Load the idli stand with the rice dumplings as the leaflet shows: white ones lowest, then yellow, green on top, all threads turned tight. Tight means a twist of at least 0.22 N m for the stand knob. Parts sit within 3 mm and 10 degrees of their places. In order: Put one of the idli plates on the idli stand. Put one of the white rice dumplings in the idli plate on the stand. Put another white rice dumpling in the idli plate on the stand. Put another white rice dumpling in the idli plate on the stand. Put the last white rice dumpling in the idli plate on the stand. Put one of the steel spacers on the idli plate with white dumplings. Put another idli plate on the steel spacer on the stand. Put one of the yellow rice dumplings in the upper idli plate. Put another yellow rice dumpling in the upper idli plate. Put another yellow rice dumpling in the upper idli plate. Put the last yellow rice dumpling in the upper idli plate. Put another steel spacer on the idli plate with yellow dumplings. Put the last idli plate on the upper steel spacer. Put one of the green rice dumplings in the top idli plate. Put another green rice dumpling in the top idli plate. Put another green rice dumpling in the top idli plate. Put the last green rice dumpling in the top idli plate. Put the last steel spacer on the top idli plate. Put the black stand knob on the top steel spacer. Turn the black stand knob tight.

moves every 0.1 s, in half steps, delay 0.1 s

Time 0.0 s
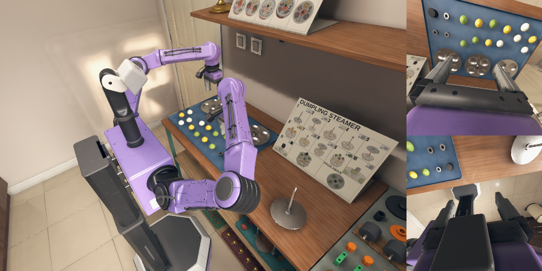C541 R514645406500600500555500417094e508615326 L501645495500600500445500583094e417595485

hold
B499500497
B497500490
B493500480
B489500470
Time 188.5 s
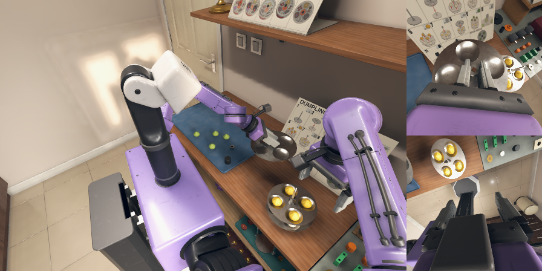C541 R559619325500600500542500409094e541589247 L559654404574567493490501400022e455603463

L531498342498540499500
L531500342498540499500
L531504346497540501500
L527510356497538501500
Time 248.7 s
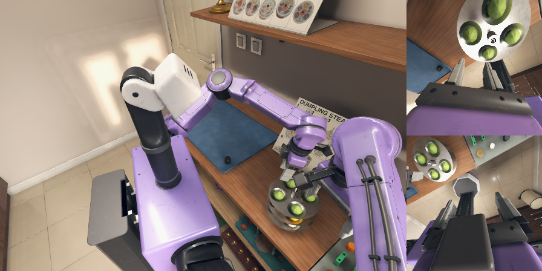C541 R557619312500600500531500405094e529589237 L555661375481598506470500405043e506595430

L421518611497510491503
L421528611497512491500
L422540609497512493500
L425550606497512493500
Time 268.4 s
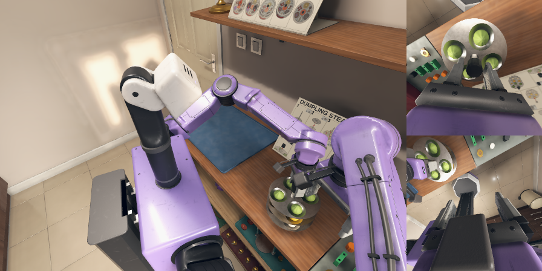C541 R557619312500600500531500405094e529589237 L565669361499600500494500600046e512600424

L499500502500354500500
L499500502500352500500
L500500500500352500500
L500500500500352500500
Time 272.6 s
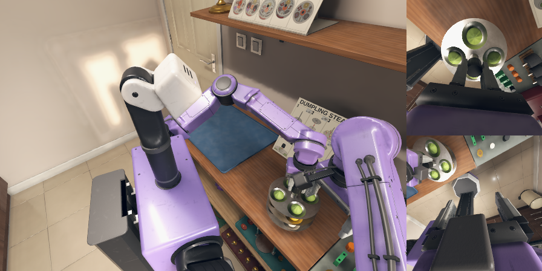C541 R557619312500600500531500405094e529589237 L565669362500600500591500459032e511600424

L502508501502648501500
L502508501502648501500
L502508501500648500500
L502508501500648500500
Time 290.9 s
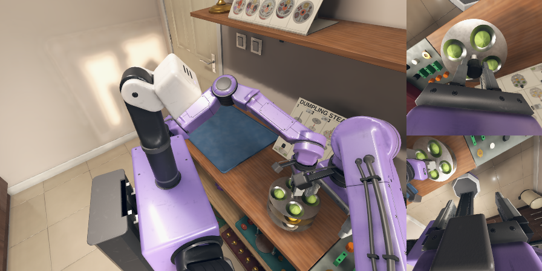C541 R557619312500600500531500405094e529589237 L565670361500600500507500600032e511600424

hold
L500502500
hold
L498496499
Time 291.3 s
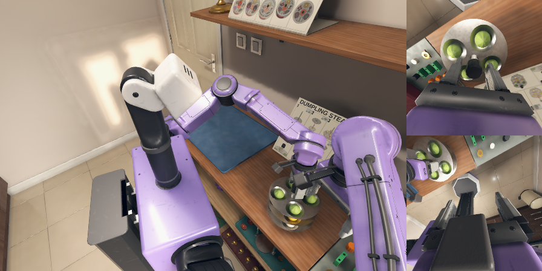C541 R557619312500600500531500405094e529589237 L565670361500600500506500600055e511600424

L498482499
L498462499
L496434502e482464498
L487416505499500502513e474456502
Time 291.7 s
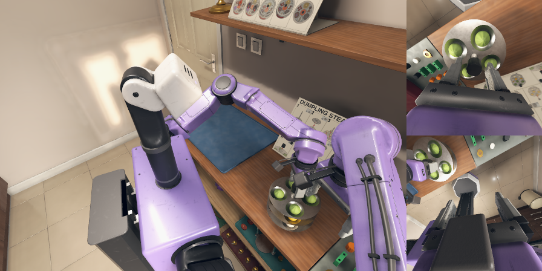C541 R557619312500600500531500405094e529589237 L565667361500600500506500600055e511599424

L455424515
L420446525500500500511
L391472534
L379486538500500500511
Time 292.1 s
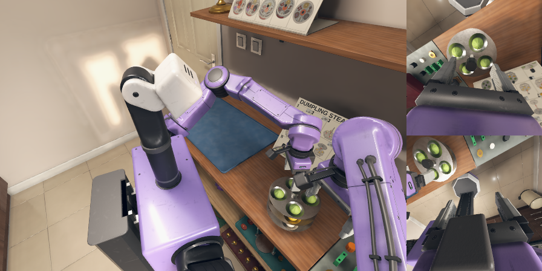C541 R557619312500600500531500405094e529589237 L558655364500600499506501600079e506593427

L381494539
L388496535501500503504
L407498528
L430498520
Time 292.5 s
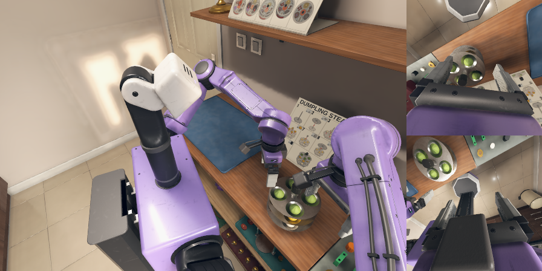C541 R557619312500600500531500405094e529589237 L539654370501600499506501600094e495590439

L458500512
hold
hold
hold
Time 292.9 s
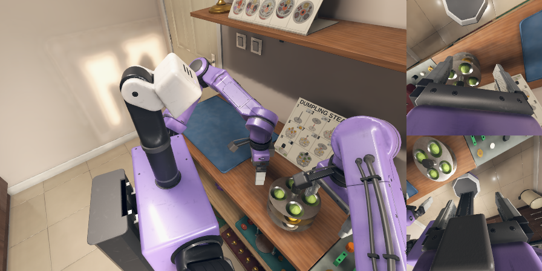C541 R557619312500600500531500405094e529589237 L532654372500600499506501600094e490590444

L499500502500500500500
hold
hold
L500500500
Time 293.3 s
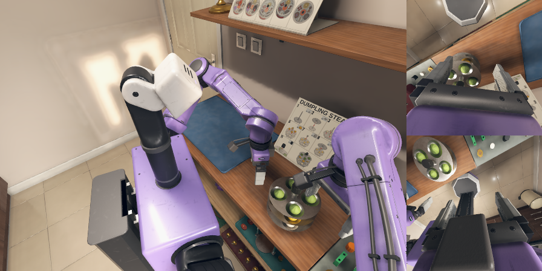C541 R557619312500600500531500405094e529589237 L532654372500600499506501600094e490590444

hold
hold
hold
hold
hold
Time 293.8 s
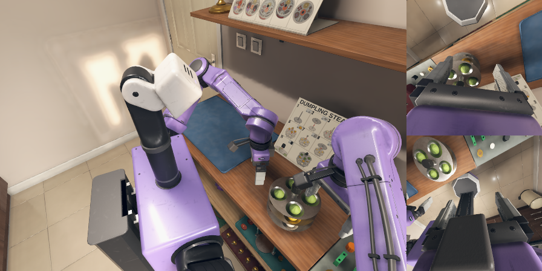C541 R557619312500600500531500405094e529589237 L532654372500600499506501600094e490590444

hold
hold
hold
hold
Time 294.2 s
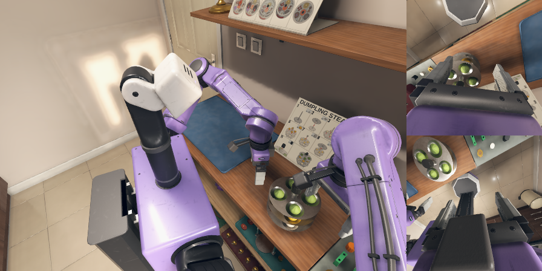C541 R557619312500600500531500405094e529589237 L532654372500600499506501600094e490590444

hold
hold
hold
hold
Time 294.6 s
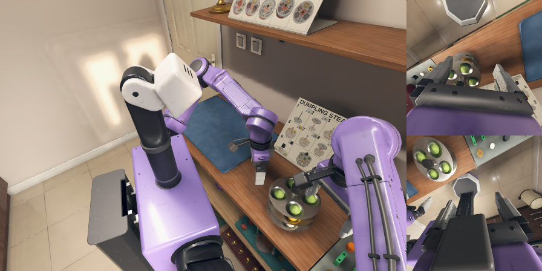C541 R557619312500600500531500405094e529589237 L532654372500600499506501600094e490590444

done
